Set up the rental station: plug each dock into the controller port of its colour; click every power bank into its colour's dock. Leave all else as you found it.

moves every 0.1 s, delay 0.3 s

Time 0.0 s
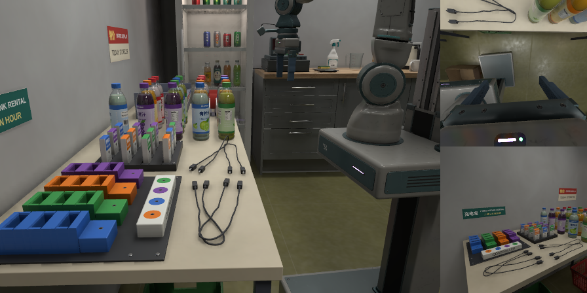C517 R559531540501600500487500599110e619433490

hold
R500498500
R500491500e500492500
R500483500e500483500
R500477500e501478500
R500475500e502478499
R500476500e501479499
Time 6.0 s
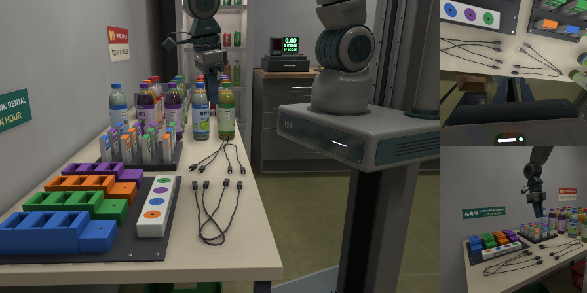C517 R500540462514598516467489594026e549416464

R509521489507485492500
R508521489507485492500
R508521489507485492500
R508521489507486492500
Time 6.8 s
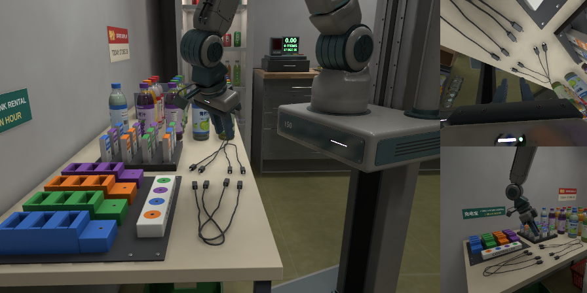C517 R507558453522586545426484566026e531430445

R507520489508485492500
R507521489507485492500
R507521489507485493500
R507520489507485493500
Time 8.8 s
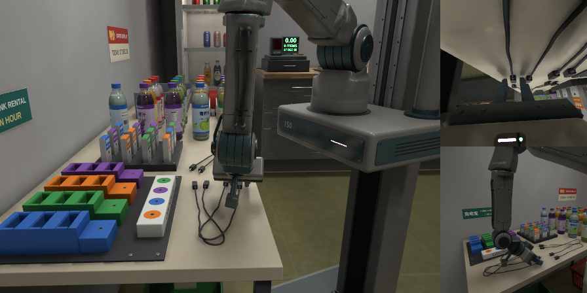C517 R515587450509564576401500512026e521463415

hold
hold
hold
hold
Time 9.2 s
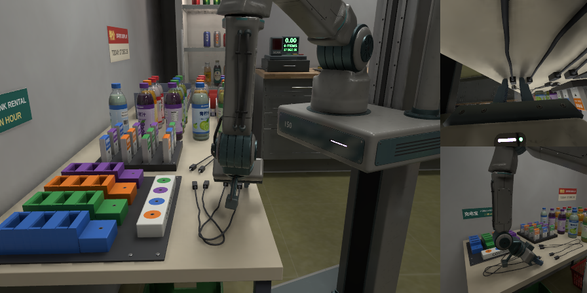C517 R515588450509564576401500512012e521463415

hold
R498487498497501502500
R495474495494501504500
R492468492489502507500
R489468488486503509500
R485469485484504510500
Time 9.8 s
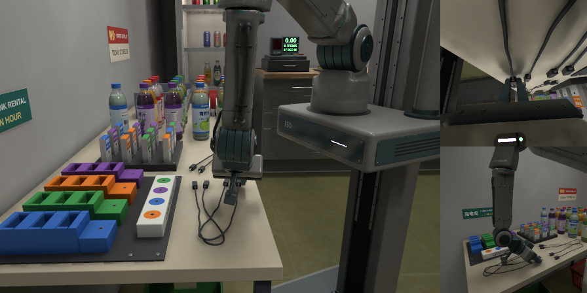C517 R514582449508568573401498513012e523456418

R482473483483504509500
R479479480483504509500
R476485476483504509500
R472490473483504509500
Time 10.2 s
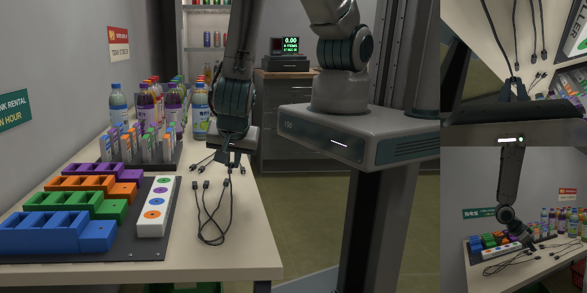C517 R508569443500583555403487520012e531438430

R469494471483503508500
R467498470483503508500
R466499469482504508500
R467498468482504507500
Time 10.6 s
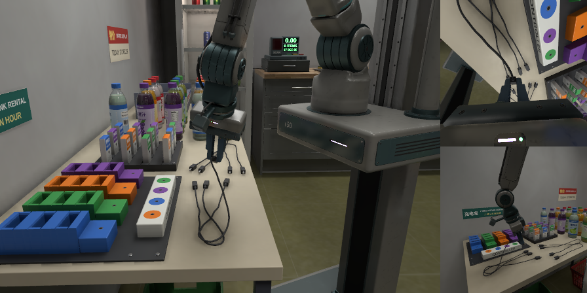C517 R496565431491594533406481529012e533432438

R466498467481503507500
R465498467481503507500
R466498467481503506500
R466497467481503506500
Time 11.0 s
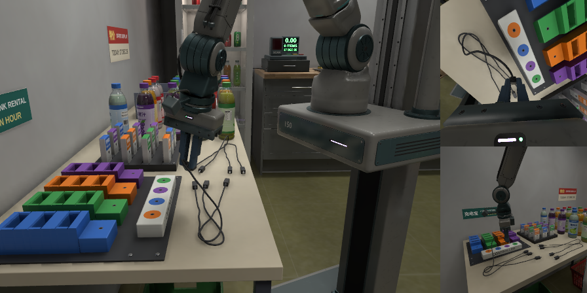C517 R481564418481598508410480540012e530432442

R465497467481503505500
R465498467481502505500
R466501468481501505500
R470508470480501504500
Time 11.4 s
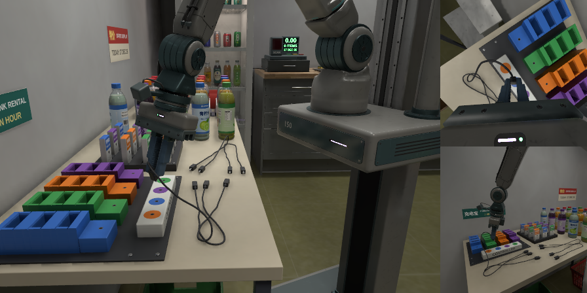C517 R466563403473594482414485549012e522436447

R474515474480501503500
R479520480483501502500
R486521486486500502500
R494515492492500501500
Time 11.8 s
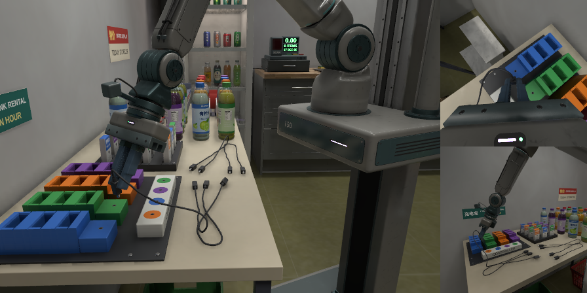C517 R452566390466584457416494554012e509447455

R499506498497500501500
R502500499
hold
hold
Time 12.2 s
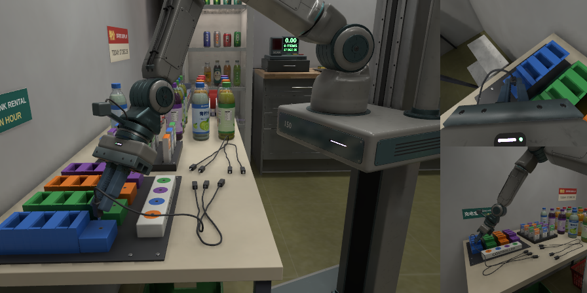C517 R448572387464576446416500555012e501457459

R499508501500499499500
R498515503
R498516503
R500513501
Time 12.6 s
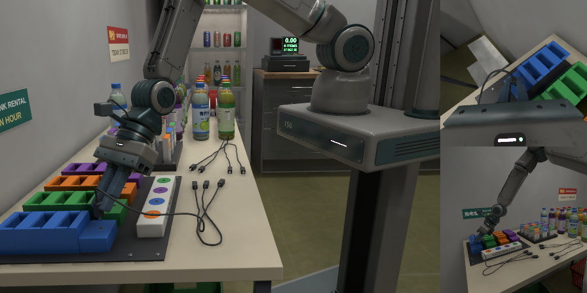C517 R448573386465577446416500554012e501458459

R501513500500501500500
R500517499
R500515499501500499500
R500510499
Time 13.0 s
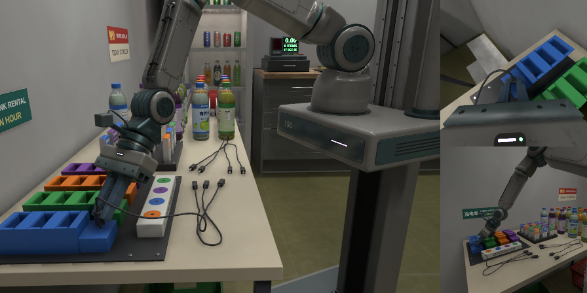C517 R448578387464576445416500554012e499461459

R500505499
R500500499
hold
R500499499
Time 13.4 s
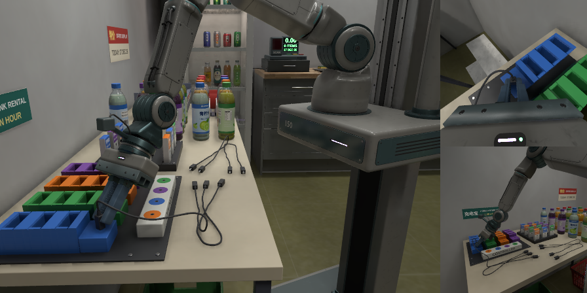C517 R448579387464576445416500554012e499462459

hold
hold
R500499500500500500513
hold
R500500500
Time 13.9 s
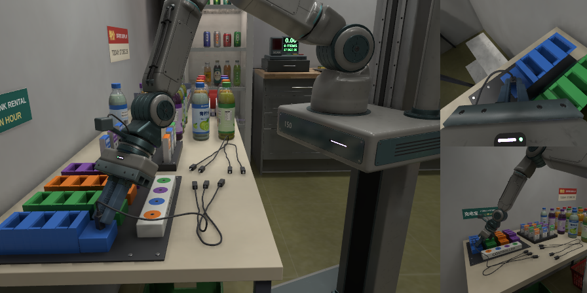C517 R448579387465577446416500554012e499461458

hold
R502495504
R506484510
R510478515503499499500
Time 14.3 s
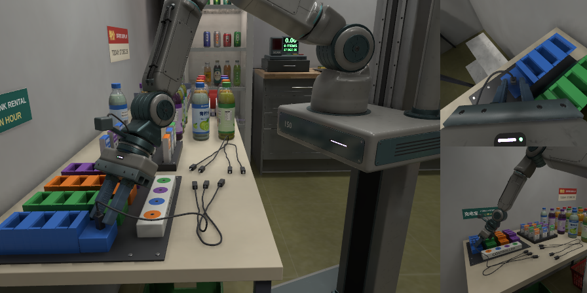C517 R448579387465577446416500554025e499461458

R514481518508498497500
R517486519513497495500
R518491521516496494500
R518494522517496494500
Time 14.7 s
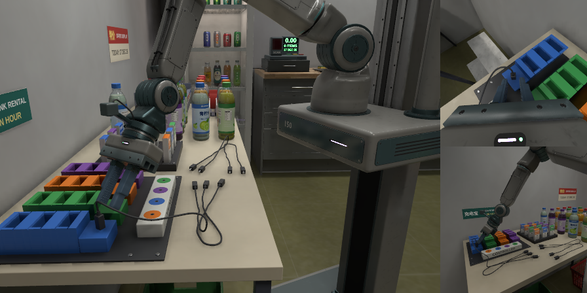C517 R452571393467580450415499553025e503453462

R518496522517496494500
R519498522517496493500
R519499523517496493500
R518499524517496494500e508493492
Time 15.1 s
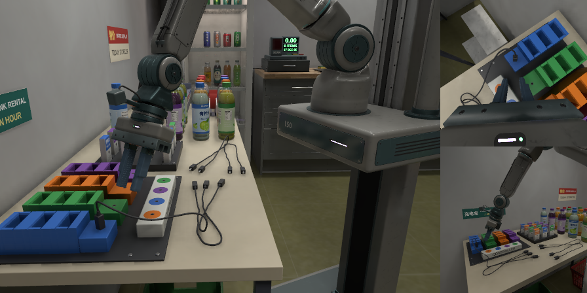C517 R460568402477592469412494547025e510444459

R519500523518496494500e507495490
R519501523518496494500
R519501523517496493500
R520502524517497493500
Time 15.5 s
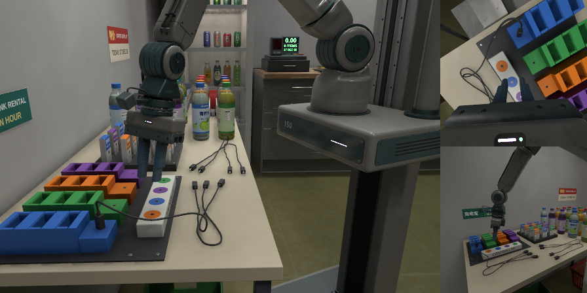C517 R468567412488599493409491540025e514441456

R519502524517496494500
R519502523517496494500
R518503522517496494500
R516506521518496494500
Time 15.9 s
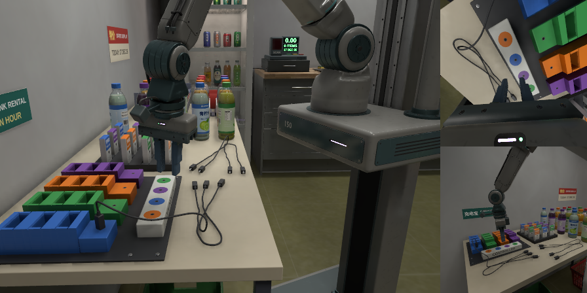C517 R477568422497598518406491532025e516441451

R515508519518496494500
R514509518517496494500
R513510518517496494500
R512513517517497494500
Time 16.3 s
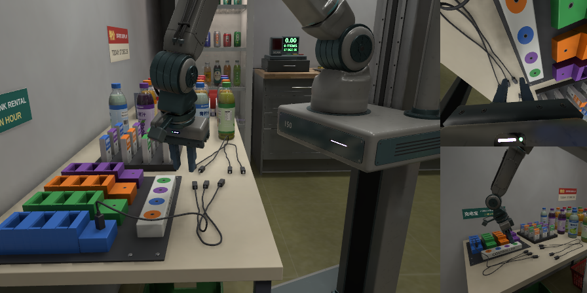C517 R484570432504590543403493524025e515444443

R511515514517496494500
R510516513517496494500
R508516511515497494500
R505512508511498496500
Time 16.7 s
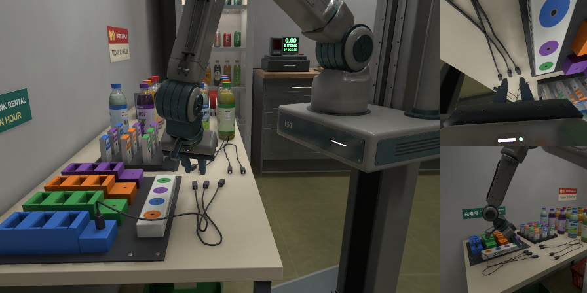C517 R489575439509576564402497517025e512454434

R502506504
R501501501
hold
hold
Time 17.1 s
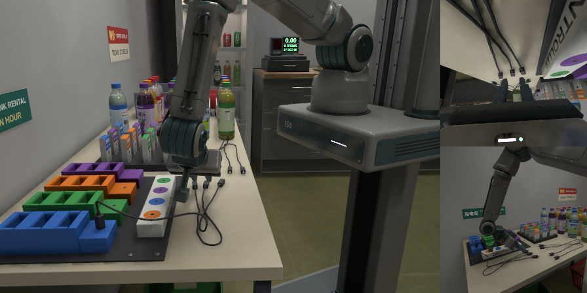C517 R492580442511564576401500514025e510464427

R503506512
R505512523500499500496
R505517523
R503518515
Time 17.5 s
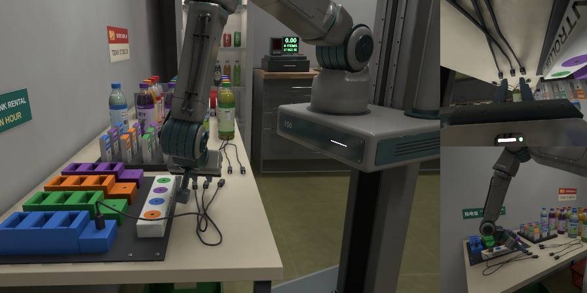C517 R492581444511564576401500514025e510464428

R501512507
hold
R500500500
R500500500500500500479
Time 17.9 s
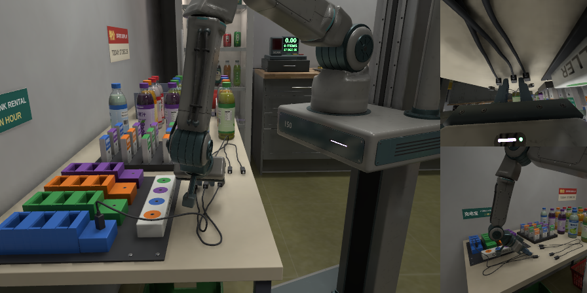C517 R494588451510564576401500513021e508467428

R500500500
hold
hold
hold
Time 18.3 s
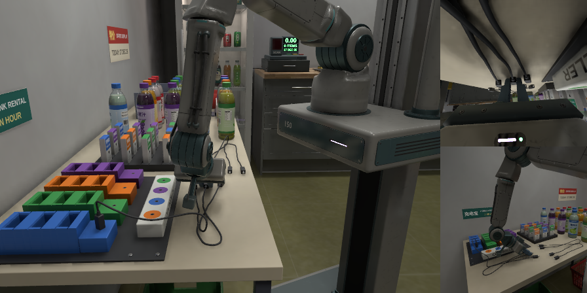C517 R494588451510564576401500513012e508467428

hold
R500489499497500501500
R499478497494501502500
R498474495489503504500
R497475493485504505500
R496476491483504506500
R495477489483504506500e513465532
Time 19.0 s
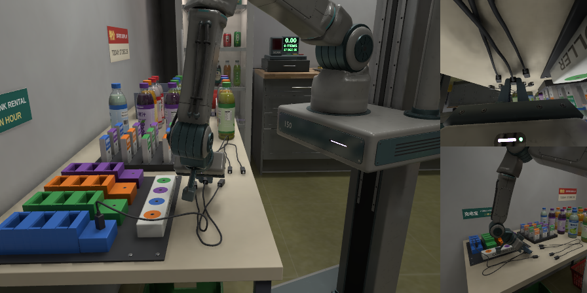C517 R493582450509569572401499514012e511457433

R493480487483504506500e512470530
R491483486482505506500e513474526
R490486483482505506500e512479523
R490488480483504506500
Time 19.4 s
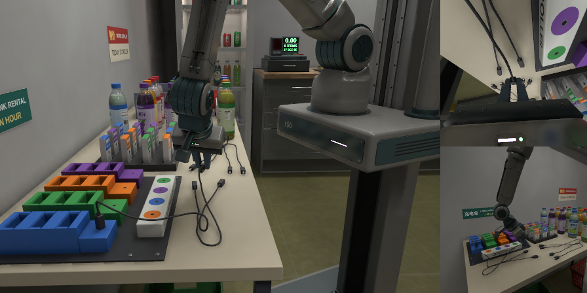C517 R491572446506585552402494521012e517442446

R487490478483504506500
R486493476483504506500
R484496474482504506500
R484497473482504506500
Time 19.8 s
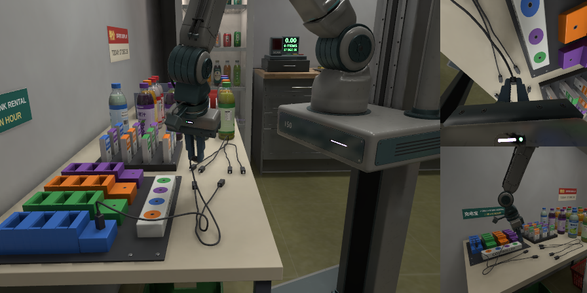C517 R487566438500596528405491529012e521434454

R483497472483504506500
R483497472483504506500
R484498472482504507500
R484499473482504507500
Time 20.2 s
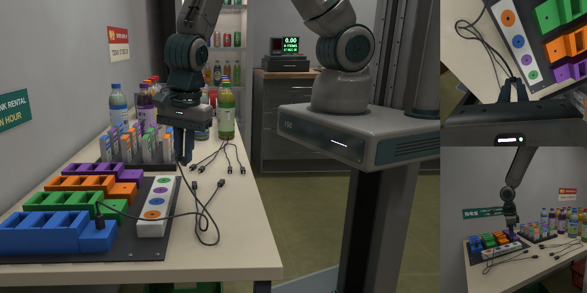C517 R480564426491600502408491538012e521433460

R485501475482504506500
R486504477483504506500
R488508480483504506500
R490512482483504506500
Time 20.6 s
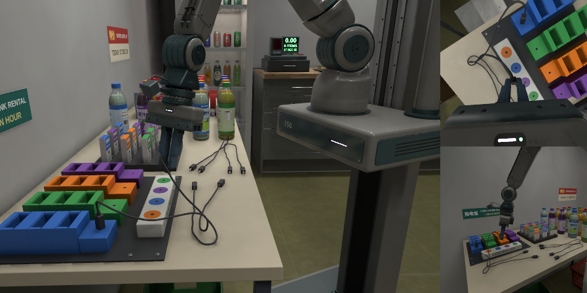C517 R473564414481596477411493545012e518435463

R491516486482504507500
R494518488484504506500
R502512486490502504500
R508506484496501502500
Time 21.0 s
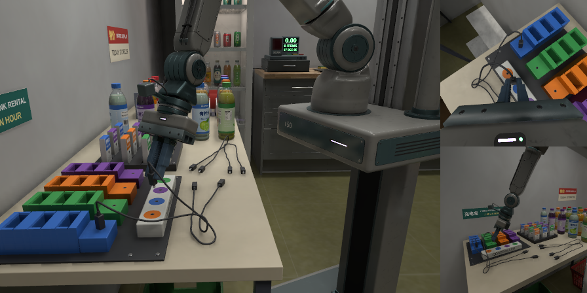C517 R468568406471585456415497552012e511442464

R507502489
R503500495
hold
R499500501
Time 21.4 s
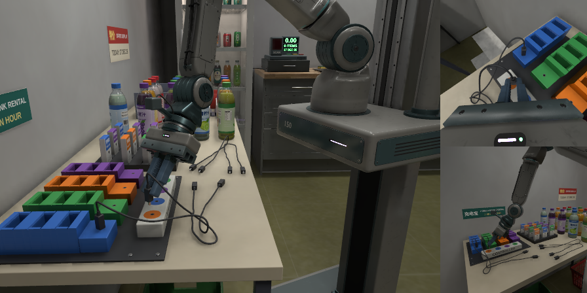C517 R469572400465577446416500555012e508447460

R499501501
R499507501
R500513500
R500515500
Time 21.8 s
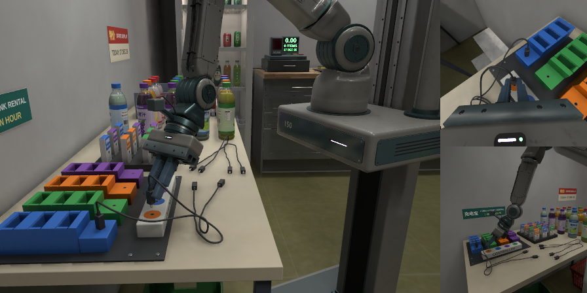C517 R469573399465577446416500555012e508447460

R500513500
R500514501
R499518501
R499512500
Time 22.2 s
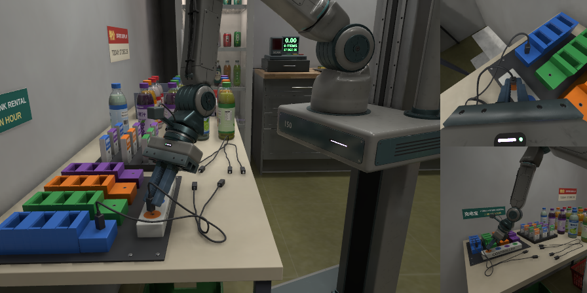C517 R469577399465576446416500554012e506450458

R499510500
R499505500
R499500500
R499499500
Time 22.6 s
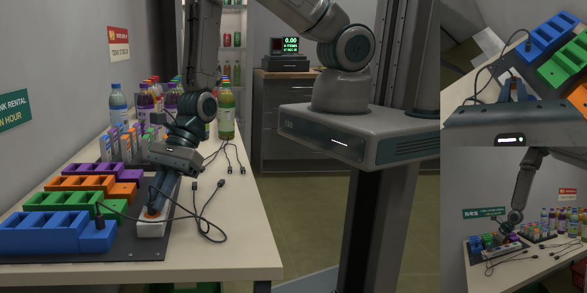C517 R469579399464575445416500554012e504452458

hold
hold
R499499501500500500513
hold
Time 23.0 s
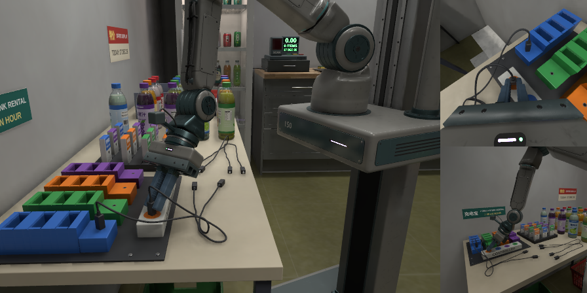C517 R469579399465577446416500555012e505451457

hold
hold
R502494503
R507483509
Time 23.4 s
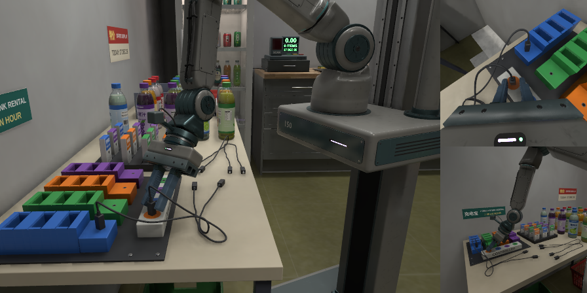C517 R468578400465577446416500555025e505451458

R511478514503499498500
R512480517509498496500
R512486518514498493500
R514492519516498492500
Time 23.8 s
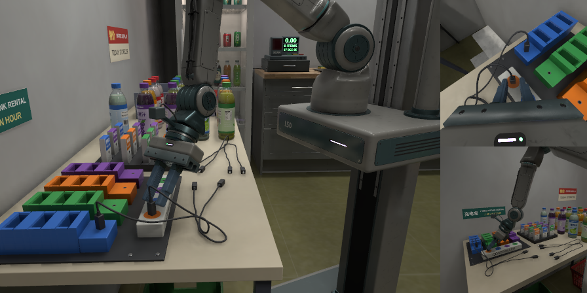C517 R470574402465577447416500555025e509445461

R514495520517498491500
R514497520518498491500
R515498520518498491500
R515499520518498492500
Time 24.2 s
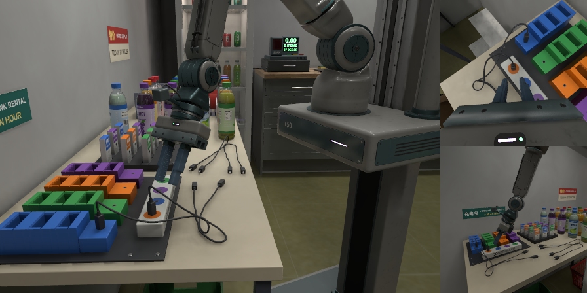C517 R476568410475590463414498552025e517436461

R515500522518498492500
R515501522518498491500
R515501523518498491500
R515502522518497491500
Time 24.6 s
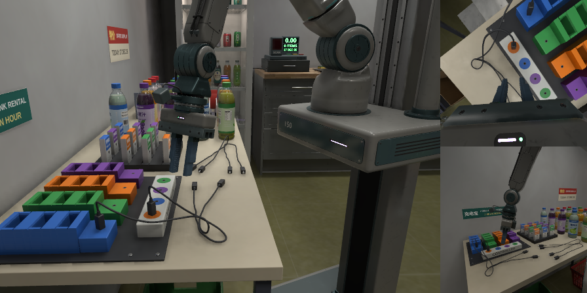C517 R483567419488599488412496548025e522433457

R514504521518497491500
R513506519517498491500
R513507518517498492500
R512508517518498492500
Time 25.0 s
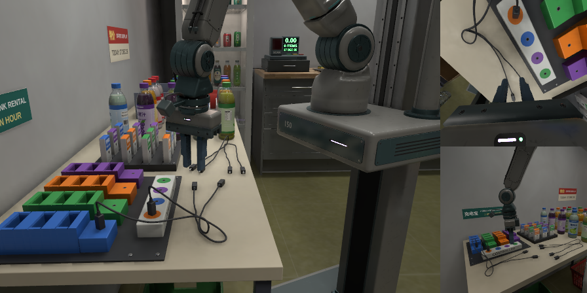C517 R489568429502599514410495543025e521435451

R511510516518498491500
R509512515518498491500
R508513514518498492500
R508514512518497492500
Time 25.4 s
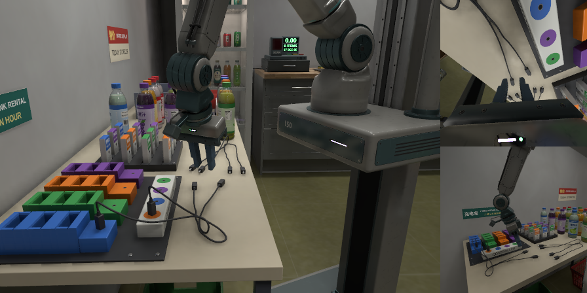C517 R495571437514591540408496540025e517443443

R507514510517497492500
R506514509515498492500
R504511506511499494500e490526489
hold
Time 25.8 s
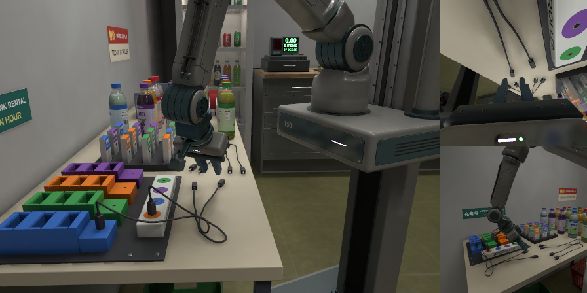C517 R498577442523575563406499535025e512456432

R500501501501500500500
hold
hold
R504506512
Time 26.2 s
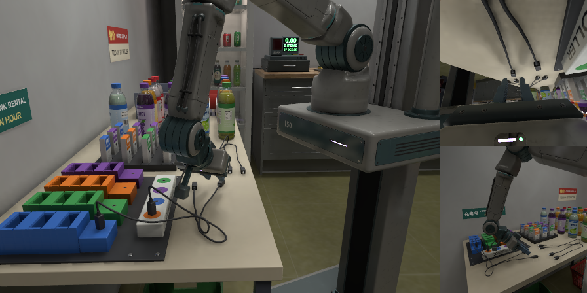C517 R500580444527564572406501534025e509463429

R508512523
R508517522
R506518514
R503512506
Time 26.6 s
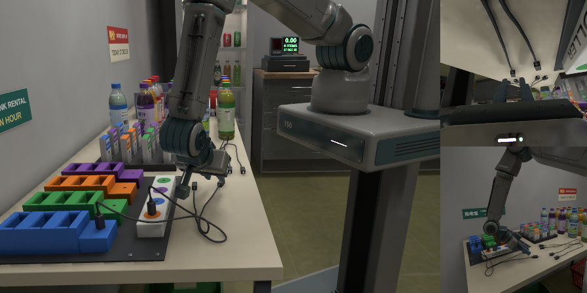C517 R501582448526564572406500534025e509463430

hold
hold
R500499500500500500475
hold
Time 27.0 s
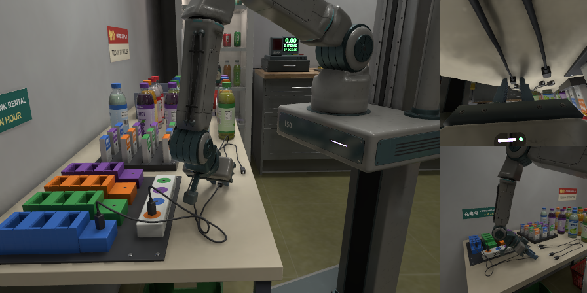C517 R503588453526564572406500534025e507467430

hold
hold
hold
hold
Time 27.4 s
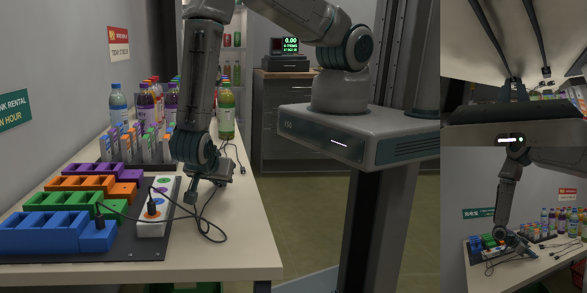C517 R503588453526564572406500534012e507466430

R499490499497500501500
R498479498494501503500
R497474496489502505500
R496475494486502507500
R494476492484502508500
R493478491483502508500
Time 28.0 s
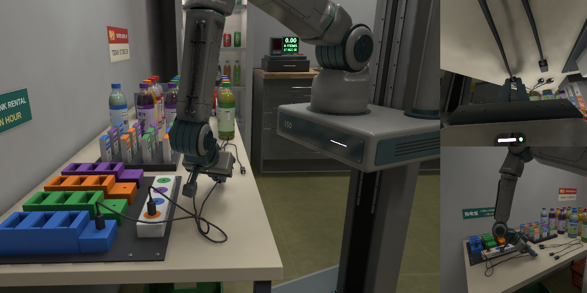C517 R502582452525570567406500535012e510456435

R491480489483502508500
R489483487484502508500
R487486485483502508500
R486488484483502508500
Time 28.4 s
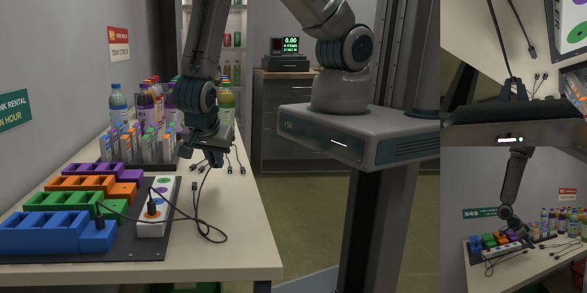C517 R500572449517586548408497538012e518440446

R484490482483503508500
R482493479483502508500
R480495477483502508500
R479496477483502508500
